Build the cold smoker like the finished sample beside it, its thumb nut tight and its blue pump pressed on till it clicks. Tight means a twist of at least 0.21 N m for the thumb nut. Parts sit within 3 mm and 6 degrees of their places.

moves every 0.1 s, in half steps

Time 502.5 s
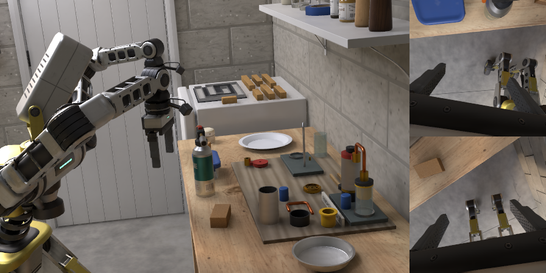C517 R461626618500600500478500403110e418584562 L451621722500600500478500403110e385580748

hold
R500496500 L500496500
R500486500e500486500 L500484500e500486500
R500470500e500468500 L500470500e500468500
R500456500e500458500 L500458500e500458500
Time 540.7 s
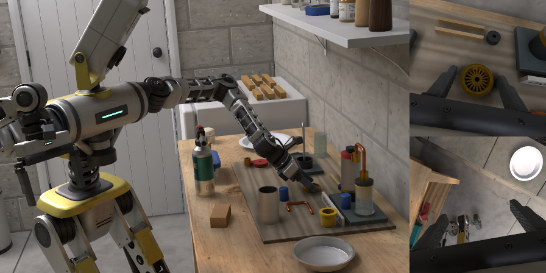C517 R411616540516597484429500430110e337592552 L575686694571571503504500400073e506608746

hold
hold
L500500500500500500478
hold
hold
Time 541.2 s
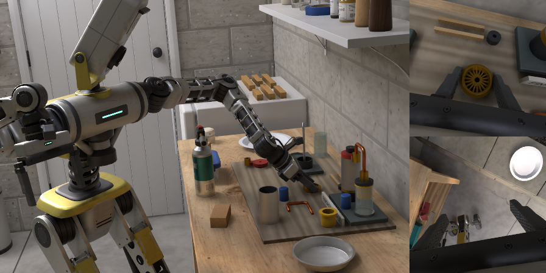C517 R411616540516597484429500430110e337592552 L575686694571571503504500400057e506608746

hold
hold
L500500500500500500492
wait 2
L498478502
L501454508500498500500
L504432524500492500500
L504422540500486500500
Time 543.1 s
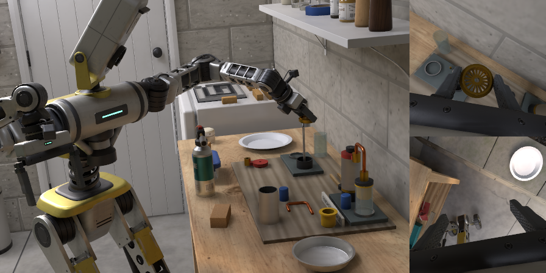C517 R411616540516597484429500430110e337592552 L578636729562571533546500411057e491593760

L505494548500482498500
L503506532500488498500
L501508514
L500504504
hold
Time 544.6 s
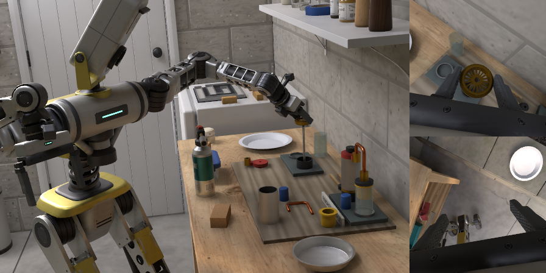C517 R411616540516597484429500430110e337592552 L576642740560571537553500415057e486590763

hold
hold
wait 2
L500524498
L500552498
L500578498
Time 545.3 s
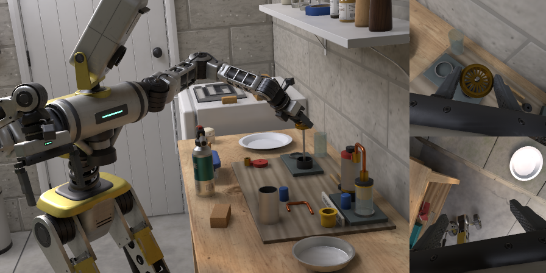C517 R411616540516597484429500430110e337592552 L576647740560570538553500415057e487591762

L498594498
L498598498
L500592498
L500574498
L498552498
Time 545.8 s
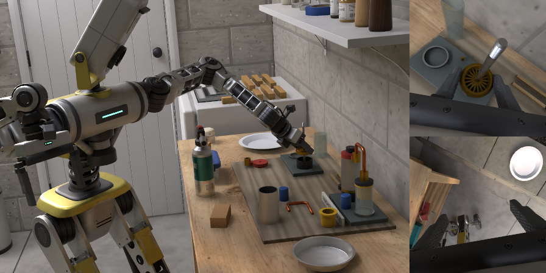C517 R411616540516597484429500430110e337592552 L576671740560571537553500415057e494595758

L498532498
L500520498
L500510498
hold
hold
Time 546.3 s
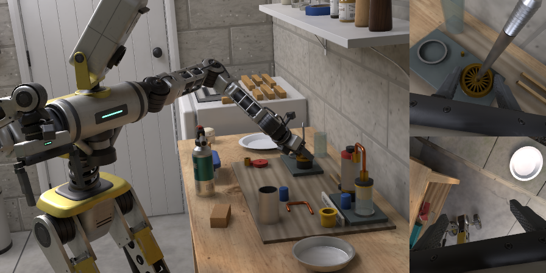C517 R411616540516597484429500430110e337592552 L576676740560570538553500415057e496597757

L498504498500500502516
hold
L500502500
hold
L500496500
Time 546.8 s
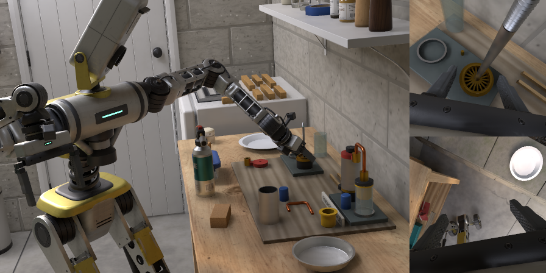C517 R411616540516597484429500430110e337592552 L575676739560571538553500415073e496597757

L493480495
L484462485498504500500
L475456468496512504500
L469464447495522511471
L466484423494534517500
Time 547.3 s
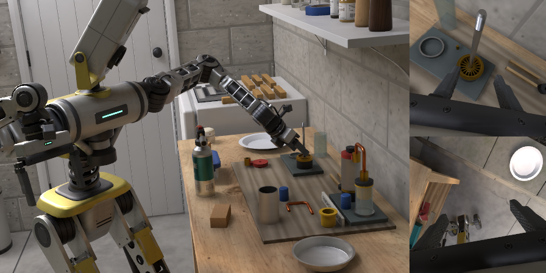C517 R411616540516597484429500430110e337592552 L569668731560575528543500410046e492593760

L465502409492544521500e492500505
L462510403492548523500e500506500
L462510403494550525500e506508497
L460508403496550524500
L460508403498550524500
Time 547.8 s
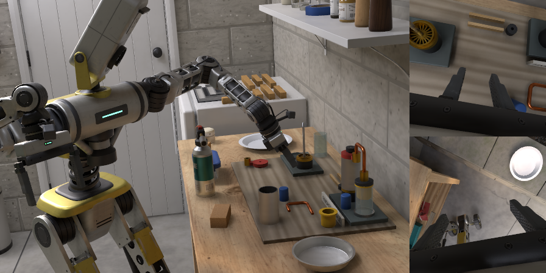C517 R411616540516597484429500430110e337592552 L559669705548588500499500400044e492594759

L456510404503550526500
L459508408505548526500
L461508415506546521500
L465506427506540520500
L473506446506530516500
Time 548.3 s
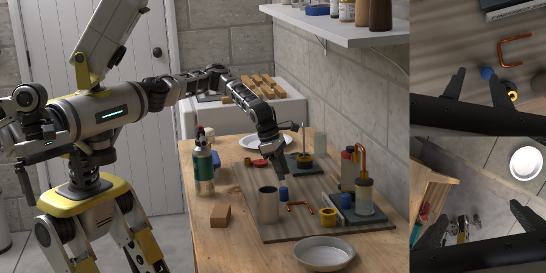C517 R411616540516597484429500430110e337592552 L549671683526596488459500409044e501600752

L485502465503520510500
L492502483
hold
L500500500500500500500
L500500500
hold
L500500500
L500502500
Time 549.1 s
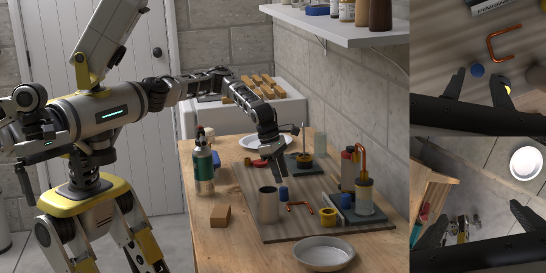C517 R411616540516597484429500430110e337592552 L547672679523597488453500412044e504602749

L502518500
L504538498
L506552497
L506554497
L504546498
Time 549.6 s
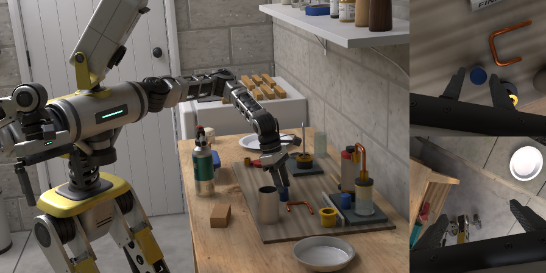C517 R411616540516597484429500430110e337592552 L548681679523597488453500412044e506605747

L502534498
L502518498
hold
hold
L500498500500500500475
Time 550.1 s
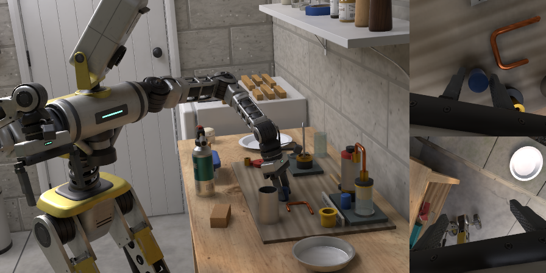C517 R411616540516597484429500430110e337592552 L549686678523597488453500412044e507607746

hold
hold
L500500500
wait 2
L501480508500502500500
L504460520
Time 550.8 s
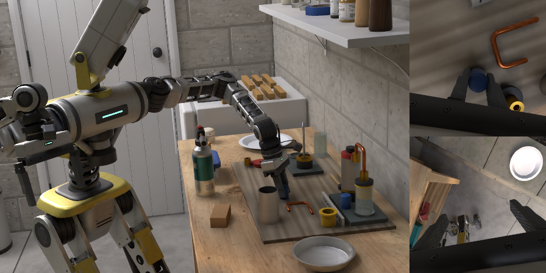C517 R411616540516598484429500430110e337592552 L549683679523597487453500412029e506606746

L511452545500504500500
L515458573500508500500
L519464591500510500500
L520470599502512500500
L520472603502512500500
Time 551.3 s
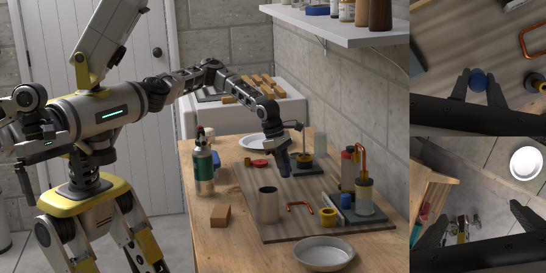C517 R411616540516597484429500430110e337592552 L553673701522597486445500416029e496596756

L520472603500510500500e451472533
L520470603500510500500
L522470600500512500500
L520472601502512500500
L520474597502510500500
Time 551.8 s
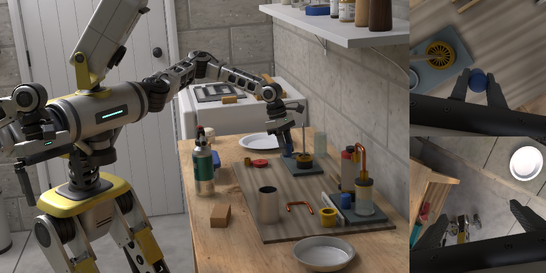C517 R411616540516597484429500430110e337592552 L559666728520597484438500422029e485589763

L516478583500508500500
L515488567500508500500
L512506563502508500500
L512522561502508500500
L509530545
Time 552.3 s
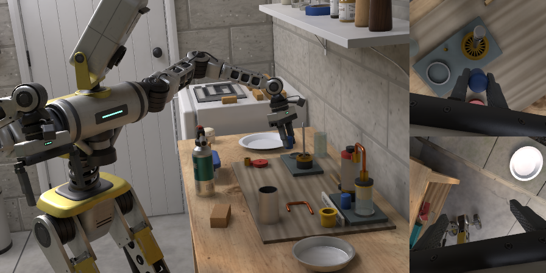C517 R411616540516597484429500430110e337592552 L562666746519597483432500426029e484590764

L507528525
L503516510
L500506504500502500500
hold
hold
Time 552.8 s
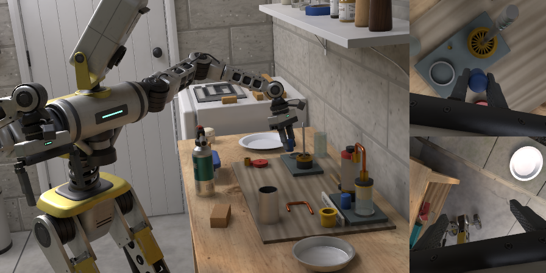C517 R411616540516597484429500430110e337592552 L563669748519597482432500427029e485591763

L500500498
hold
L504500500
L521504506
L542508514
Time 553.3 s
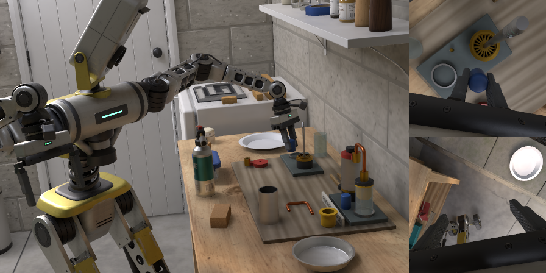C517 R411616540516597484429500430110e337592552 L566670749519597482432500427029e487592763

L562512520
L573514523
L566518520
L550520515
L527522509
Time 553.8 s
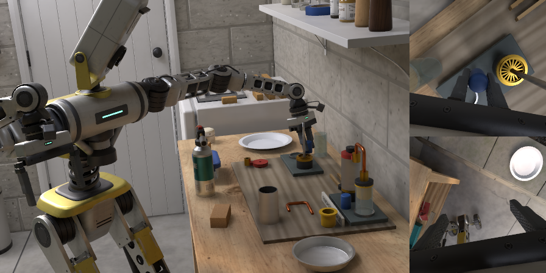C517 R411616540516597484429500430110e337592552 L581675754519597482432500427029e502601751

L509524505
L502520502
L500514500
L500512500
L500514500
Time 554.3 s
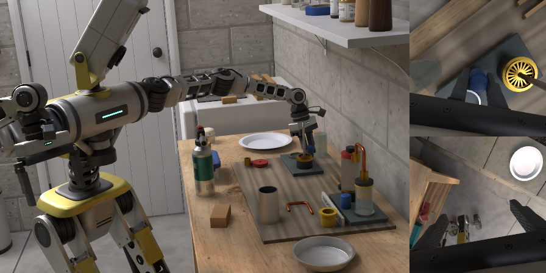C517 R411616540516597484429500430110e337592552 L582679754519597482432500427029e504604749

L500510500
hold
hold
L500508500
L500518500
L500522500
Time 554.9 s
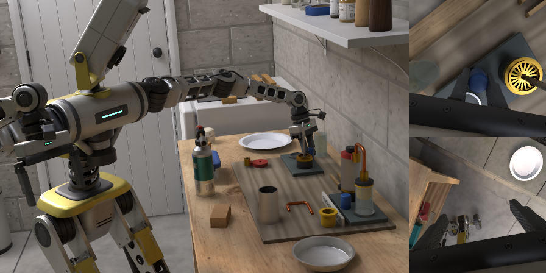C517 R411616540516597484429500430110e337592552 L582682754519597482432500427029e505605748

L500520500
L500528500
L500534500
L500536498
hold
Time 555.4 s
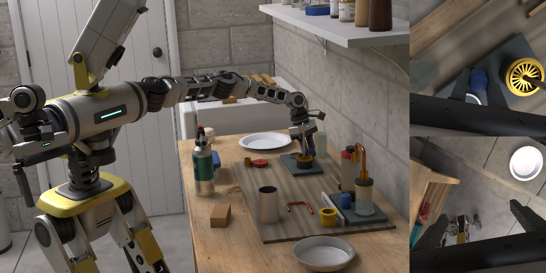C517 R410616539516597485429501430110e337592552 L582682754520596481432500426029e506606747

hold
L498524500
L498512500
L498504500
L498496500
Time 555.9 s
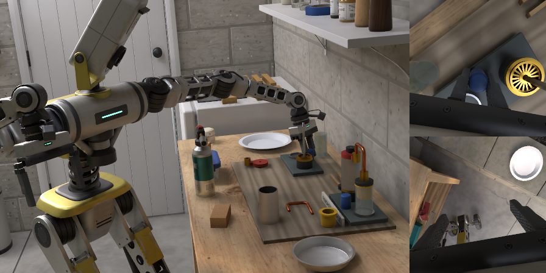C517 R411616540516597484429500430110e337592552 L582682754520596482432500427029e505605748

L498494500
hold
hold
L498494500500500500514
hold
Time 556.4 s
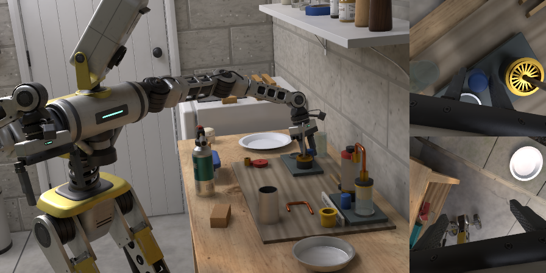C517 R411615540516597484429500430110e337592552 L582682754520596482432500427043e505605748

hold
hold
L500498500
L498478502
L496456504500498500500
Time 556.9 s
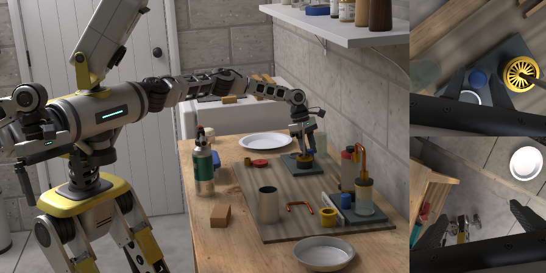C517 R411616540516597484429500430110e337592552 L582678754519597482432500427043e504604749

L497432508498490498500
L499418512496480496520
L508428519493466491500
L516448523490452485500
L522470524490444483500e470490525
